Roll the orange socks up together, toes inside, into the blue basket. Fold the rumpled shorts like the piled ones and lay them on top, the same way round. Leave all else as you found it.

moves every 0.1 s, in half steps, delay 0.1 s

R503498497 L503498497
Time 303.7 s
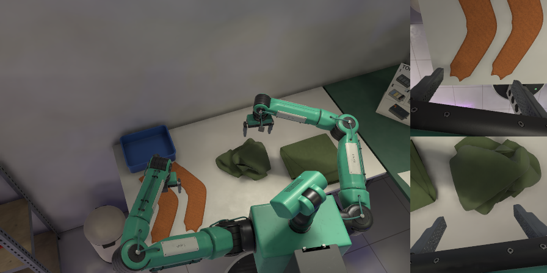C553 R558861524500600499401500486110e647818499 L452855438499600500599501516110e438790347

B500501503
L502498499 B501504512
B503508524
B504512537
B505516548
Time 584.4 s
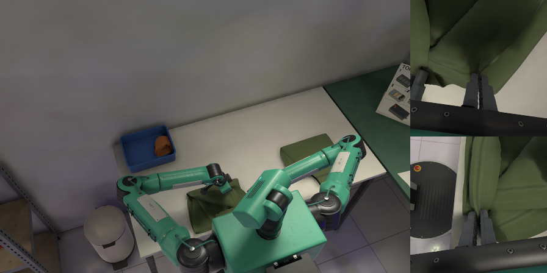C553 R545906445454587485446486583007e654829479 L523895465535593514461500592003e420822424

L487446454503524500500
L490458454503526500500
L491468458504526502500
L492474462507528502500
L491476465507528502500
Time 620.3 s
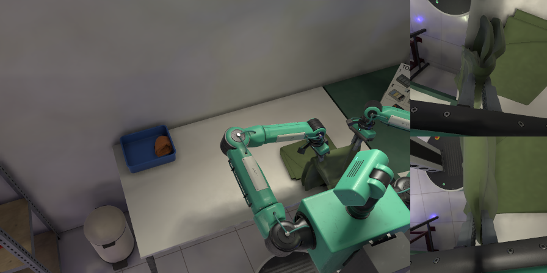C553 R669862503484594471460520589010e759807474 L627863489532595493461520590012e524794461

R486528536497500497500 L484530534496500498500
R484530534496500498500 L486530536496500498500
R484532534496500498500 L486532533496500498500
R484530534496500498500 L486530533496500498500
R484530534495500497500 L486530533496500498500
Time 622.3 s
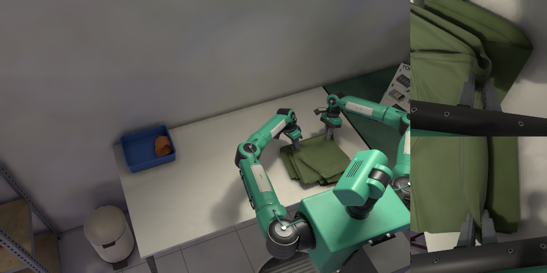C553 R655896542493588452462542583010e720819503 L613897528540588474463542583012e542826466

R495506510499500498500
hold
L497498497
hold
L499498498499500498500
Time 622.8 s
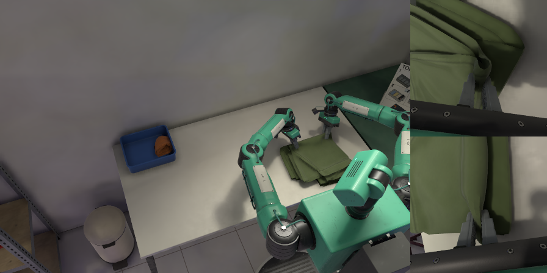C553 R654897543493587452463543582010e717820504 L612898529540588474463542583012e544827466

hold
hold
R494498500 L496498498
R491498502 L491498502
R488498505503502500500 L487498506
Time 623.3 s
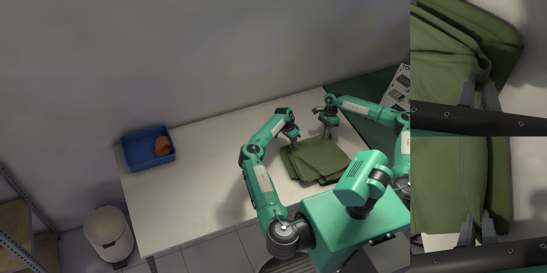C553 R654897544493587452462543582010e717820504 L612898530541587473463543583012e544827466

R485498507 L485498507500502500500
R487498506 L487498506
R488498502 L490498503
R492498499
R496498498 L497496497
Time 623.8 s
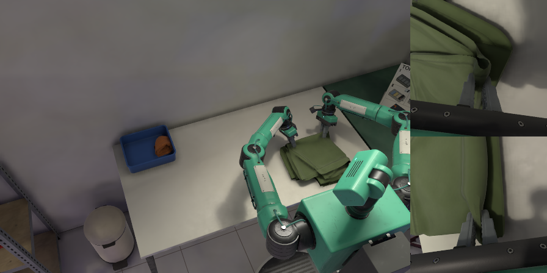C553 R651897545493588453463542583010e714820505 L609898532541587473464543583012e545828466

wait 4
L497498497
hold
L496498495
hold
hold
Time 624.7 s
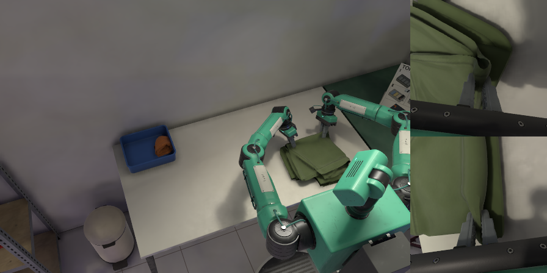C553 R651897545493588453463542583010e714820505 L609898531540587473464543583012e544827466

hold
R499498498500500500540 L499498498500500500540
R499498498500500500540 L499498498500500500540
R497498497500500500540 L497498497500500500540
L499496496500500500525
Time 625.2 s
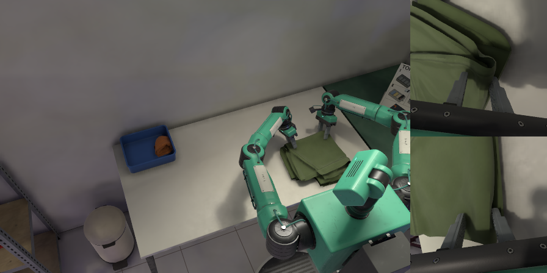C553 R651897546493588452463542583050e714820505 L609898532540587472464543583055e545827466

hold
hold
hold
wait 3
R498492501 L498492501
R495478510 L495480510
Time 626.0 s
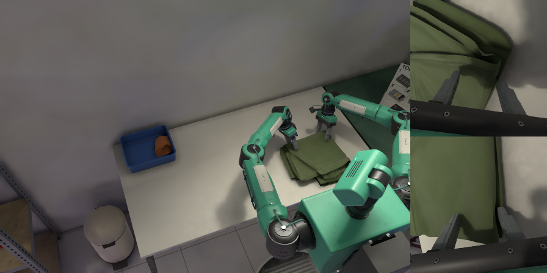C553 R651897545493588453463542583061e714820505 L609898532540587472464543583060e545827466

R491460518503500500500 L491460518504498502500
R490440522508500504500 L490440522510498505500
R491426521514498507500 L488424520516500507500
R495418512518500509500 L487418509519500507500
R502420506519500507500 L479420497519500507500
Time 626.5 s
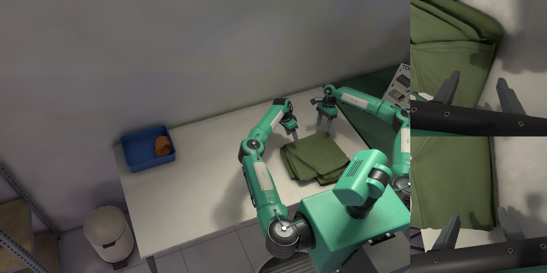C553 R649882551489591460461533586061e716814505 L606883537537591482461533586060e541817467

R508424501519500507500 L471424488518500509500
R514430498516500507500 L463430479516500507500
R520438496515500508500 L457436471516500507500
R525444495514500507500 L452442465515500505500
R529448491514500507500e542476475 L448448457514500507500
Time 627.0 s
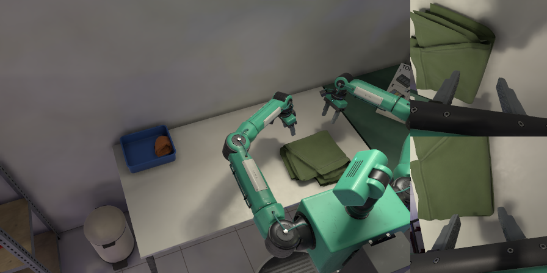C553 R653866551483595473460518590061e726808501 L598866533531595495460518590060e527805463

R531454487514500507500 L447454453512500505500e435454463
R534460484512500505500e545490472 L446458449512500505500e433458458
R535464483512500505500 L446460446512500505500e434464456
R537474479511500504500 L446472443510500505500e436478452
R533474480510500505500 L450476448508500504500e447476456
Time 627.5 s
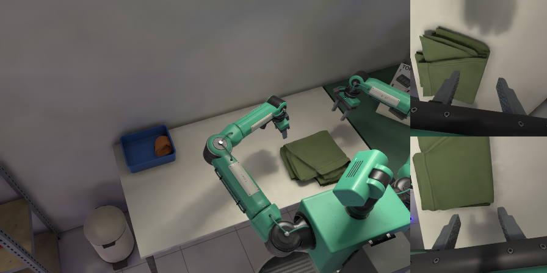C553 R663855548478597486459504591061e741803491 L583855519525596508459504591060e504792449

R525482484505500503500 L461482457505500503500
R517488489504500502500 L475488471504500502500
L488494486
hold
hold
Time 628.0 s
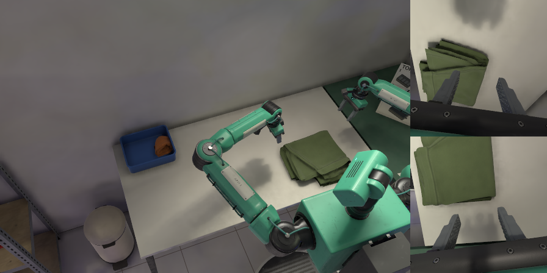C553 R667853546476597489459500591061e746803487 L577852513524596511459500591060e498789443

R499498496
R501494492500500500540 L492498491498500501540
R502490487500500500540 L479494478498502501540
R504486480502500499539 L462490461500502503540
R508482472 L445486444500502503525
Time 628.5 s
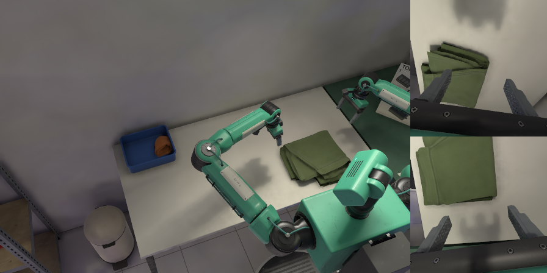C553 R667851544477597489459500591110e747803486 L574851510523597510460500591103e494788440

R508478467 L433484433498502504500
R510476465502502499500 L430484430498502504500
R511476467500502497500 L432484432498502504500
R513478468 L432484432498502504500e453494429
R511478467500500497500 L432484432498502504500e456494427
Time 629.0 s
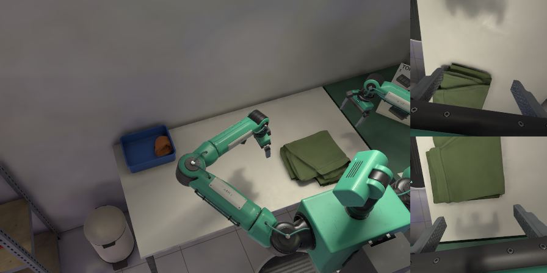C553 R670846536478597490460500592110e752802481 L556848493520598509461500592110e480787422

R510478465 L430484430497504505500e458498426
R511476467 L430484430e461502423
R511476467502502499500 L432484432497502503500
R511478467 L432486432498502504500
R511478467 L432484432497502505500
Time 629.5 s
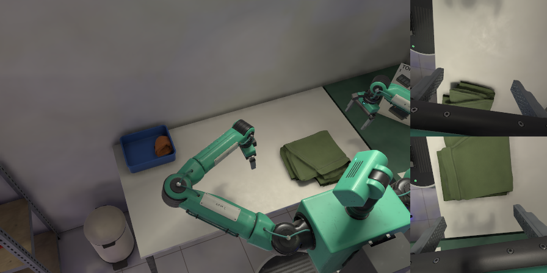C553 R673840528479597492461500592110e757801476 L538844475517598507463500593110e469788400

R511478467500500497500 L432484432497502505500
R511478467 L433484433498504504500
R511480470 L440486438498504504500e485510424
R508484475 L453488451
R505488485 L470492468
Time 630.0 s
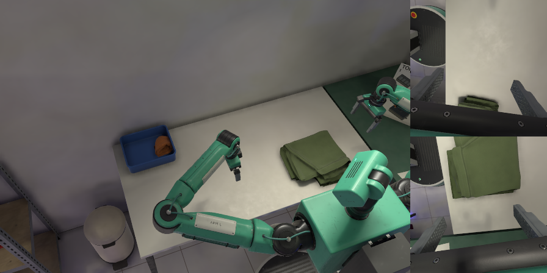C553 R676835520480598492461500592110e760801471 L522840459513599505466500594110e464791379

R502494493 L486496486498500501500
hold
R502500499
hold
R502498496502500499500
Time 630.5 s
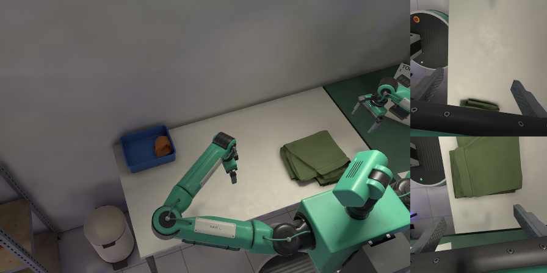C553 R676835520480598492461500592110e760801471 L520840458513599504466500594110e464792377

hold
L503498497
hold
hold
hold
